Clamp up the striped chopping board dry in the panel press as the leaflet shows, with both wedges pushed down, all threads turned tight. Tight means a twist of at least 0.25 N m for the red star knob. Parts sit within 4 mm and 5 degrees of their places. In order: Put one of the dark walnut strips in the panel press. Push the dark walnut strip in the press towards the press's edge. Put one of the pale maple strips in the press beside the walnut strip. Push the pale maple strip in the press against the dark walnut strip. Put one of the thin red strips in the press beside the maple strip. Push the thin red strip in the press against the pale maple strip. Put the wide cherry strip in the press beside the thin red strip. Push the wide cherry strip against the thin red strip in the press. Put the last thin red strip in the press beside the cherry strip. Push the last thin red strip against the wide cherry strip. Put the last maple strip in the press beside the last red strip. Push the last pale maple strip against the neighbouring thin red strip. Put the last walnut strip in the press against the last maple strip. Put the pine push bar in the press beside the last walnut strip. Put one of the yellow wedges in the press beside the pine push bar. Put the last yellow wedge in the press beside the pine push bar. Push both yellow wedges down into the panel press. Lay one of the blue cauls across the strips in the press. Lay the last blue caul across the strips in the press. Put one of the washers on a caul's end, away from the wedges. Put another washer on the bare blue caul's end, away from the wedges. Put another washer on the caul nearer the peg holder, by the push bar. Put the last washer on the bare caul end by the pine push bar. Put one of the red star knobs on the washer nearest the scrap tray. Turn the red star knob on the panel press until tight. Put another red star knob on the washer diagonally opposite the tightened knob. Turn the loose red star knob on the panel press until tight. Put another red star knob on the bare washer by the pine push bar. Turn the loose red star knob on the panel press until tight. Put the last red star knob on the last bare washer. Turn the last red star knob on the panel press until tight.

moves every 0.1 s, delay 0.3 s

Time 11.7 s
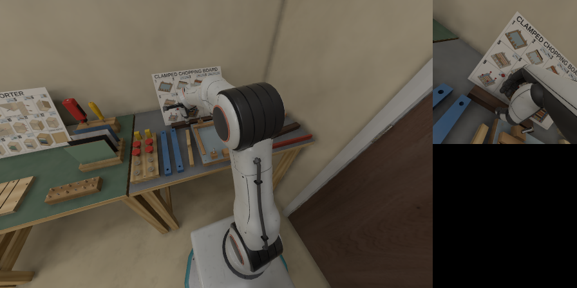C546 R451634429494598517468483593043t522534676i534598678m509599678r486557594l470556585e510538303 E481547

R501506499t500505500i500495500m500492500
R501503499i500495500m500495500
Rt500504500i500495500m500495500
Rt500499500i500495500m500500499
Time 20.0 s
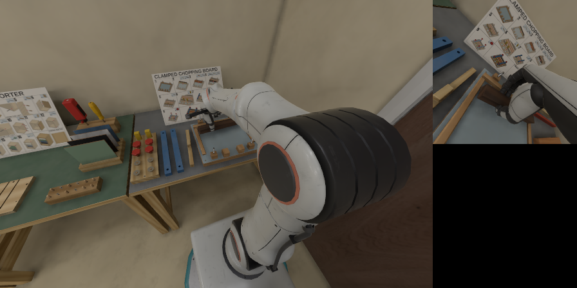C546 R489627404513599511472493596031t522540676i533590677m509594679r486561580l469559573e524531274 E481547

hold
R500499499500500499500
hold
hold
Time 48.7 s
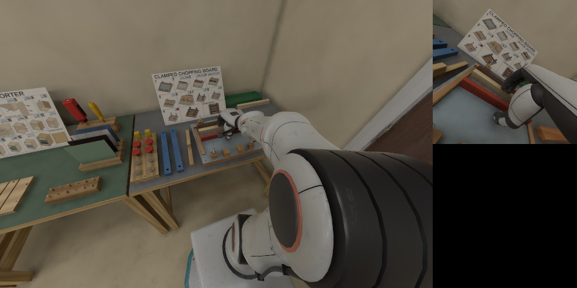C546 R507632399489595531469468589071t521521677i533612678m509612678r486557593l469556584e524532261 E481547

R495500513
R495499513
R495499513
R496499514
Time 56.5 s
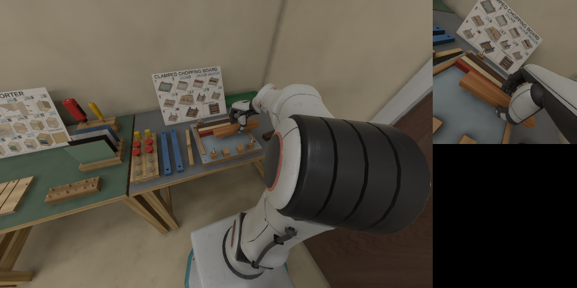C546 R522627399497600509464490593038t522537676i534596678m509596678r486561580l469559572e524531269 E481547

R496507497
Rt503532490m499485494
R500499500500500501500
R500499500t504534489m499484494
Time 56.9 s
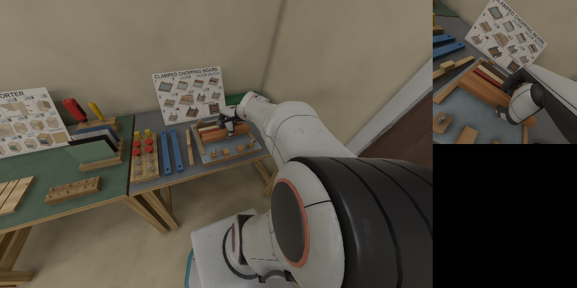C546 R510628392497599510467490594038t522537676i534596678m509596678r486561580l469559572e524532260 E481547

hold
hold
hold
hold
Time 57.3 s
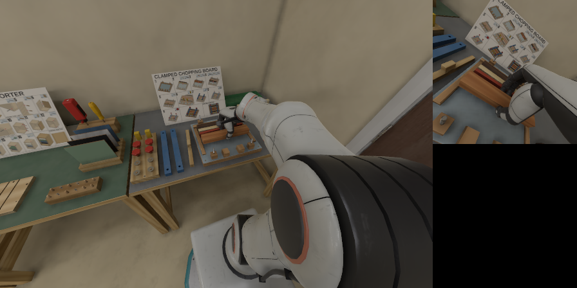C546 R509629392497599510467490594038t522537676i534596678m509596677r486561580l469559572e524532260 E481547

hold
hold
hold
R501499500
R502499500
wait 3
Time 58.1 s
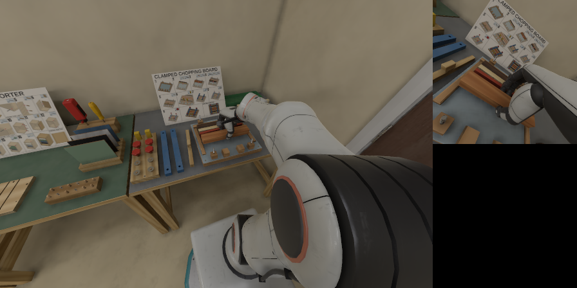C546 R509629392496599509467490594038t522537676i534596678m509596677r486561580l469559572e524532260 E481547

R500504499503500500500
R501509498505501500500
R502513497
R502513498t503527493i498487497m499488496
R501508500501500501500t501509498i499496499m500496499
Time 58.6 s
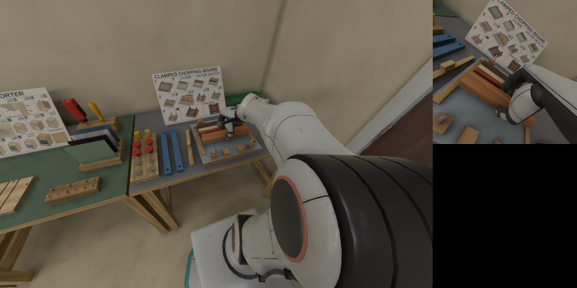C546 R509630392496599511467488594038t522537676i534596678m509596677r486561580l469559572e524532260 E481547

R501502500t500499500i500501500m500501500
R501501499501500500500t500499500i500501500m500501500
R500501499502500500500t500498500i500501500m500502500
Rt500498500i500502500m500502500
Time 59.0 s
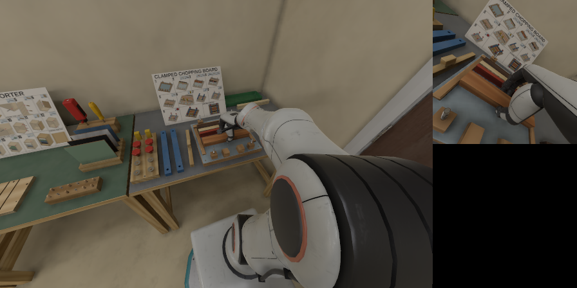C546 R510635391496599514468485594039t522536676i534596678m509596678r486561580l469559572e524532260 E481547

R501499499502500501500t500497500i500503500m500503500
R501496499503500502500t499490500i500509500m500508500r500497504l500499502
R501493499505500502500t499488500m500508500r500497509l501497507
R500493499508499503500t499492500r500497509l500498505
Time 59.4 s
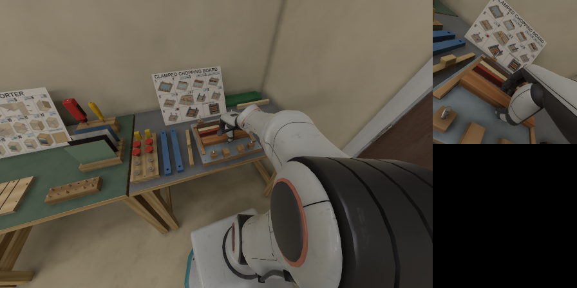C546 R510635391496599516468483593044t522534676i534599678m509599678r486561580l469559572e524532259 E481547

R500496499509499504500t500498500r500499504
R500498504507500503500t500501500r500500503l501498504
R498500509504500501500r500500503
R496501514502500501500t500501500r500501504l501498504
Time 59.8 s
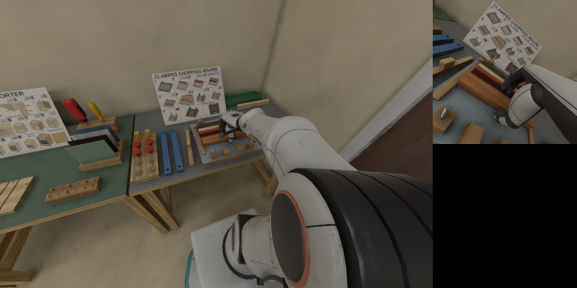C546 R510633392493597522468477592062t521524676i534607678m509607678r486557586l469557577e523532256 E481547

R495500516r500500503l501500502
R495499516r500500502l500501502
R495499514t501502500
R496499510l500501502
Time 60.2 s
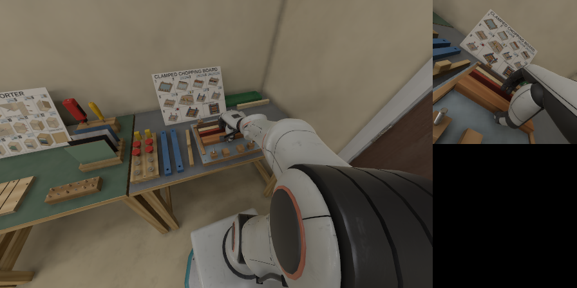C546 R508632395489595531469467589064t521523676i534608678m510608678r486557591l470554582e523532258 E481547

Rt501503500
hold
Rm499500500
hold
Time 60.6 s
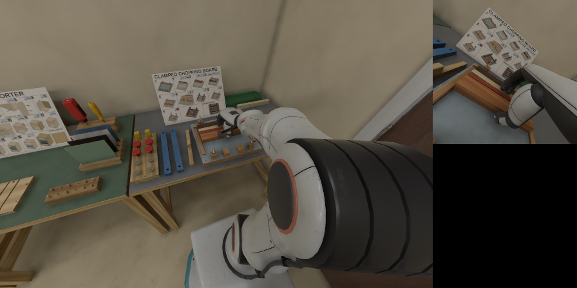C546 R506633401489595531469468589063t521524676i534608678m509608678r486557593l470555584e524531264 E481547

hold
Rt500502500
hold
hold
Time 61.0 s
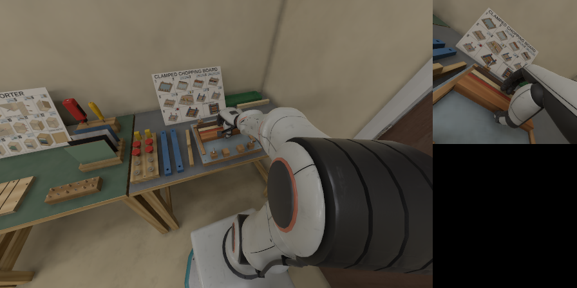C546 R506632401489594531469467589062t522525677i534608678m509608678r486557593l470556585e524531264 E481547

R502488497
R507479495t500501500i500497500m500497500
R524482494499500499500t500499500i500491500m500492500
R542493495498500499500i500488500m500488500
R553499496497500499500i500487500m500488500
R556502495497500499500i500488500m500488500
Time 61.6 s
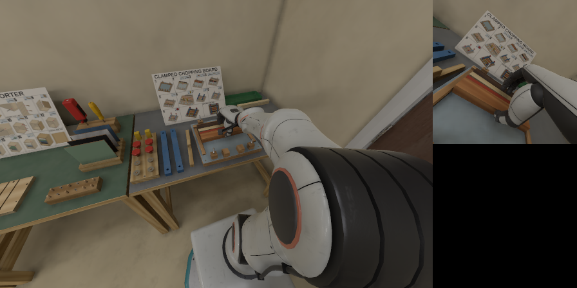C546 R508628400489594532469467589060t522526677i534608678m509607678r486557593l470556585e524532261 E481547

R556503495497501499500t500512499i499497499m500497499r500500499l500500498
R556503495497501499500t500503500i500498500m500499500r500500501l501500500
R557503495496500498500t500506500i500498500m500498500
R556503495496500498500t500507500l500500501
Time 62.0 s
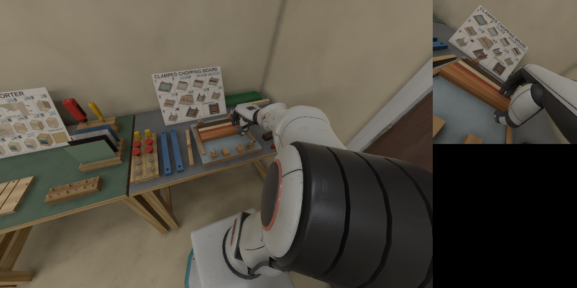C546 R525626399490595529469469590048t522525677i534594678m509595678r486557593l470556585e521531263 E481547

R556503495497501498500t500512500
R555503495497501498500t500505499i499497499m500498499
R556503495496500498500t501517495i498491497m500491496r500500497l500500497
R556503495t500501500i500501500m501500500r499500500l501500500
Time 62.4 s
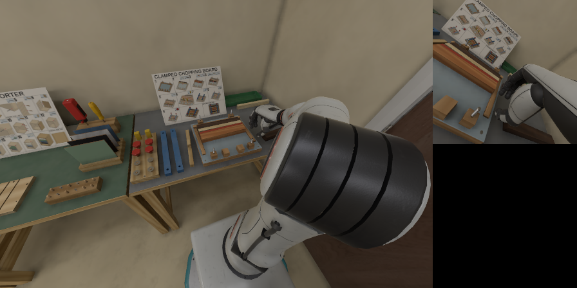C546 R552627396491596525468473591035t522533676i534589678m509590678r486557594l470556585e524531271 E481547

R556503495497501499500t499500501
R554502495497501498500t499495503r500500501
R552502495497500498500t500501500i500499500m500499500
R547503495497500498500t502516496i499491498m499492497r500501496l500500497
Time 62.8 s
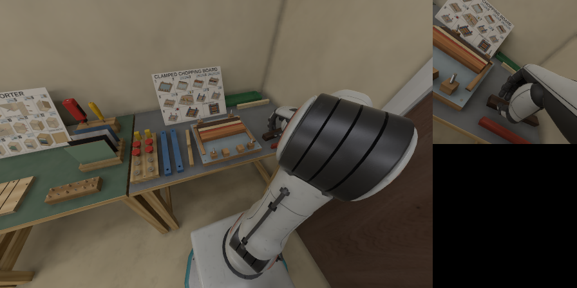C546 R576628394492597522468477592014t522548674i532583676m509583675r486557592l470556583e533532281 E481547

R533507497t500501500i500501500m500501500r499500500l500500499
R516510499i500503501m500503501r500500501l500500501
R505508500l500500502
hold
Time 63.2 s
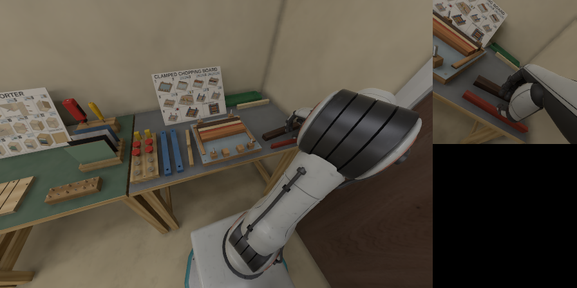C546 R596629392493598518468481593022t522544676i533587678m509587677r486557594l470556585e544535289 E481547

hold
hold
hold
hold
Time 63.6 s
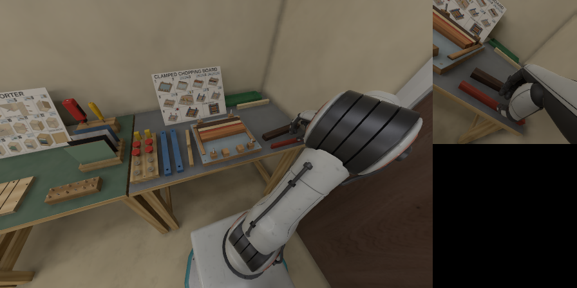C546 R603632392494598517468482593023t521544676i533588678m509588678r486557594l469556585e548536291 E481547

R498499499
hold
hold
R499499500
hold
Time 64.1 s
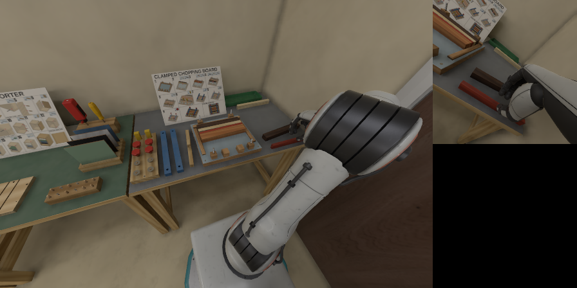C546 R602632392495598517468482593023t521544676i533588678m509588678r486557594l469556585e547536291 E481547

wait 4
R498506500
R498514500
R498518500
R499517500
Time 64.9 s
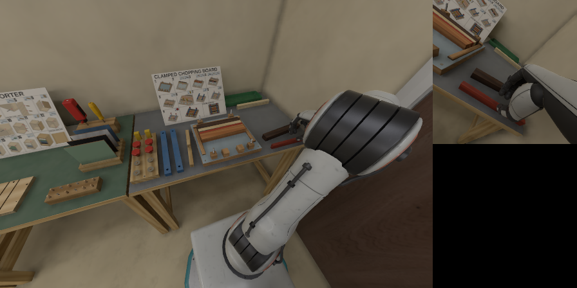C546 R602632392495598517468482593023t521544676i533588678m509588678r486557594l469556585e547536291 E481547

R499514500
R499511500t500502500i500497500m500498500
R500506499t500504500i500494500m500495500
R499503499t500504500
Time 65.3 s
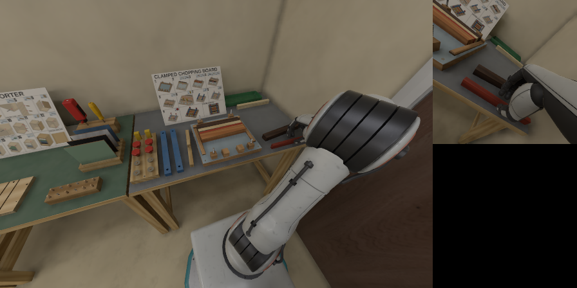C546 R602639392495598517468482593023t521544676i533588678m509588678r486557594l469556585e549537292 E481547

Rt500504500i500494499m500495500
R499500500t500503500i500494499m500495500
Rt500503500i500499500m500495500
Rt500501500m499500500
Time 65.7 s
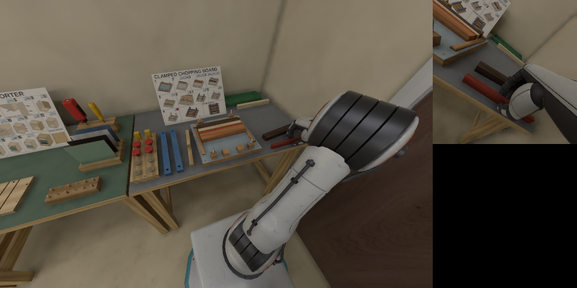C546 R602642392495598517468482593015t521547676i533583678m509584678r486557594l469556585e550538293 E481547

R499498499t501515496i499494498m499495497r500500498l501500498
R499488499t503529489i497485494m499487493r500500496l501501496
R500476499t505539483i496480492m499482490r500500496
R500462499r500500496l501501496
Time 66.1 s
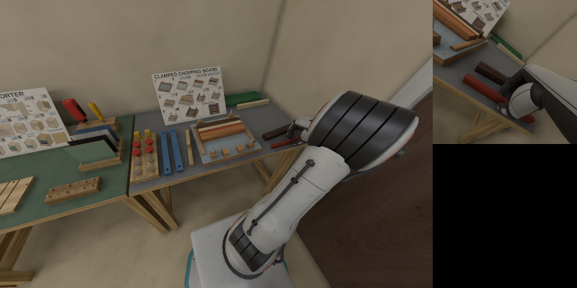C546 R602642392495598517468482593012t521548677i534582678m509581678r486557594l469556585e550538293 E481547

R498452500i496480492m499481491r500500496l501501496
R492449499t504537484r500500496
R484452498r500501496l500501497
R469469498r500501496l500501497
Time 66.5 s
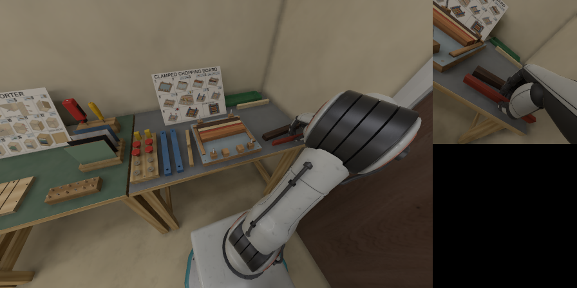C546 R602633392495598517468482593008t521552676i533581678m509580677r486557589l470557581e547536291 E481547

R455487497
R447500497r499501496l500501497
R446503496
R447505496
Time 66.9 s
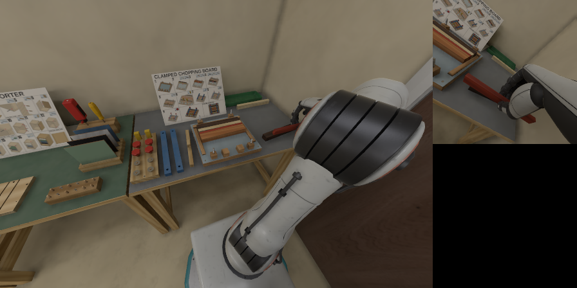C546 R597615391495598518468482593008t522551676i532580678m510580677r486558585l470558577e538533284 E481547

R447505496r500502498l500501498
R446505496
R447505496
R447505497501499501500
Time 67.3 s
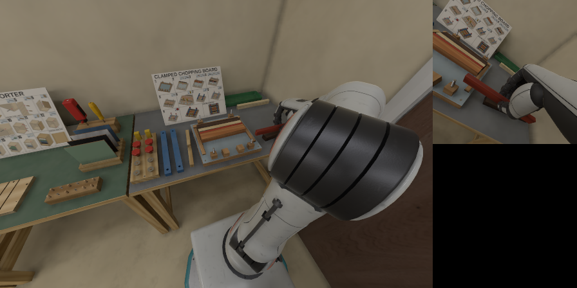C546 R572616390496598517468482593008t522551676i532580678m510580677r486559581l469559573e526531274 E481547

R447505497
R446505496
R447505496
R447505496
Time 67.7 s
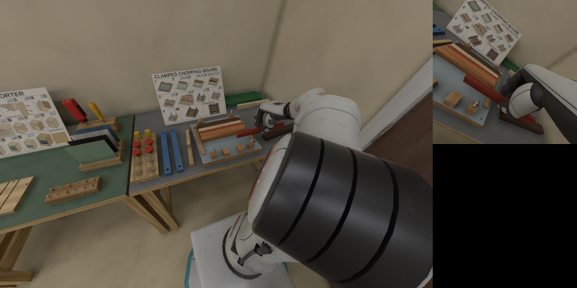C546 R549619388496598517468482593008t522551676i532580678m510580677r486560579l469560572e519532262 E481547

R449506497
R455508497
R465510498
R481513499
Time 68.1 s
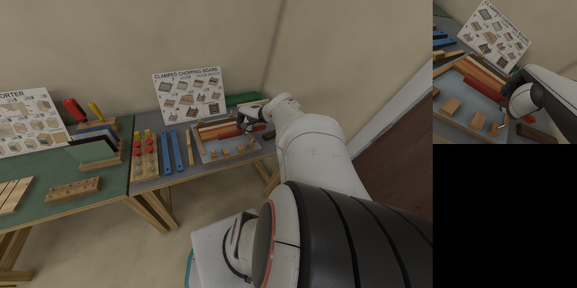C546 R527621386496598517468483593008t522551676i532580678m510580677r486560579l469560572e519534251 E481547

R494516499
R500510500
hold
hold
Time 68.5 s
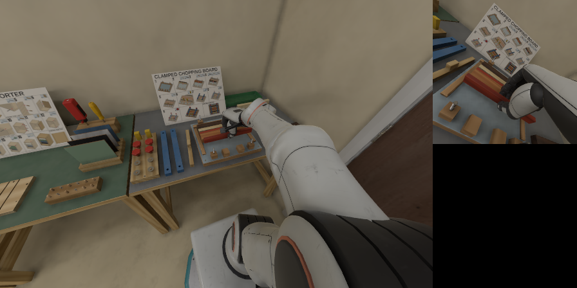C546 R512626385496598517468483593008t522551676i532580678m510580677r486560579l469560572e523534248 E481547

R501500500
hold
hold
hold
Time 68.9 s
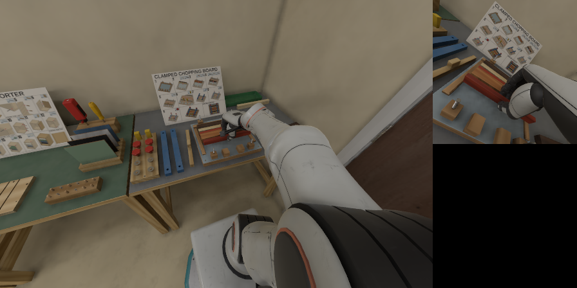C546 R511629385495598517468482593008t522551676i532580678m510580677r486560579l469560572e523534249 E481547

hold
hold
hold
R501499500
hold
hold
R500500500
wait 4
R500502500498499501500
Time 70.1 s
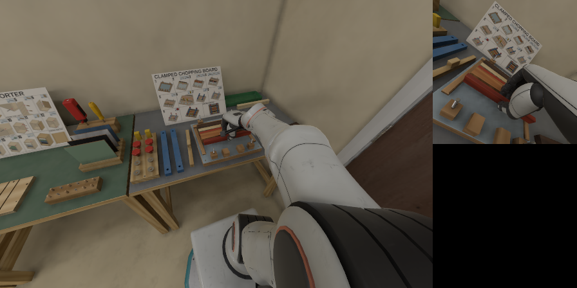C546 R512629385495598517468482593008t522551676i532580678m510580677r486560579l469560572e522534250 E481547

R501505500497498501500
R501509500497499500500
R500511500498499500500
R499512500
R500510500t502528489i498485494m498486493
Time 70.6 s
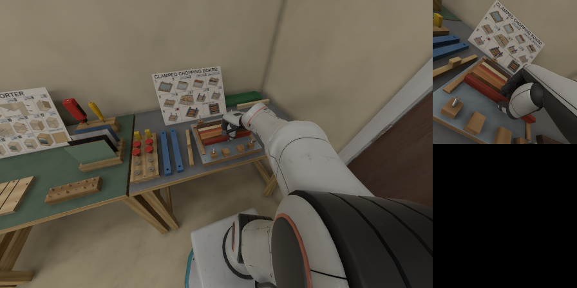C546 R512631385494599514466484593008t522551676i532580678m510580677r486560579l469560572e522533252 E481547

R500505499t500510497i500495498m499495498
Rt500499500i500501500m500501500
R501501500501500501500t500499500i499501500
Rt500499500i499502500m501502500
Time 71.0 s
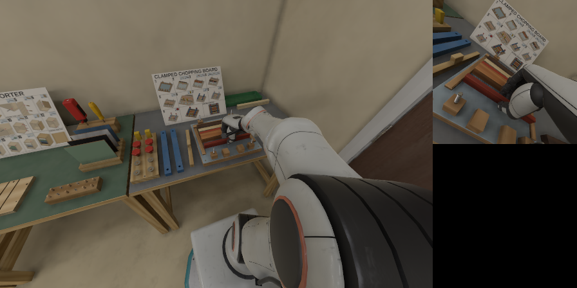C546 R512635385494599513466486593008t522551676i533580678m510580677r486560579l469560572e523533255 E481547

R500501499501500500500t500499500i500502500m500503500
R500500499502500500500t500498500i500503500m500503500
R500498500t500492500i500508500m500511500r500500504l501498504
R500496500i501507500m499512501r500498505l500499505
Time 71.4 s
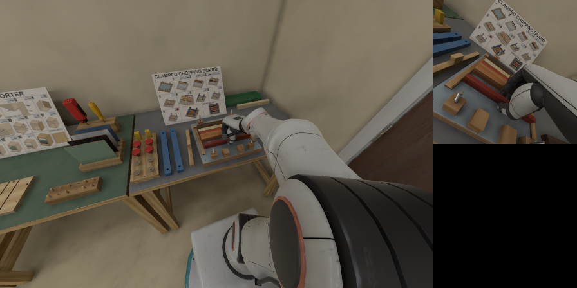C546 R512635385493599514466484593012t522549676i532582678m510581678r486560579l469560572e523533255 E481547

R500494500t500496500m499512501r500498510l501497508
R500494500t500499500i501502500m499505501l500499504
R500495500502500501500t500494500i501506500m499506500
R500498499504501502500t500489500i500512500m500508500r500500503l501498504
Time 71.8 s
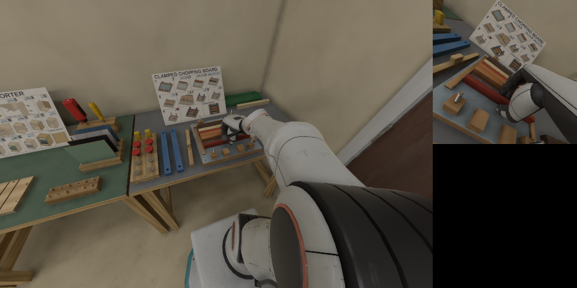C546 R512634385493598516466482592029t521542676i533590678m510592678r486559584l469558576e522533253 E481547

R501499498505501501500t500484500i500516500m500513500r500500503
R501498499505501501500t500484500i500516500m500513500
R501498499504501501500m500511500r500499502l500500502
R500499500504500501500i500508500
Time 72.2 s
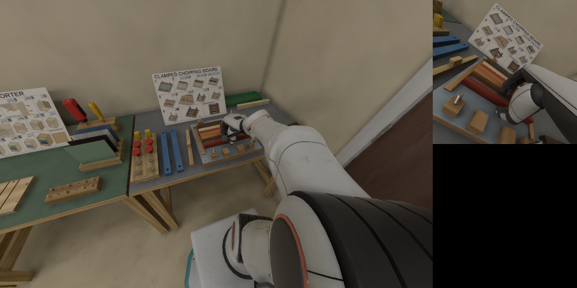C546 R511633385491598520467478592045t521534677i534599678m509601678r486558591l469556582e522533251 E481547

R500499500504500501500i500504500m500501500
R500499499503501501500i500501500
R501499499502501501500i500499500
R500500499502500501500
